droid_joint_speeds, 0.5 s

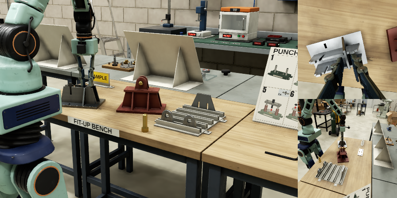R joints 9 28 30 117 -22 40 11, 437 114 100, 0 -1 -100, 39 -92 1, 22. Torso joints 449. Base. Camera -620 -918 470, 79 53 -29, 56 -83 1

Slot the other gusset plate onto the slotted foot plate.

[0.49, -0.19, 0.14, -0.21, 0.19, 0.37, -0.91, 0.84, 0.000, 0.000, 0.000, 0.000]
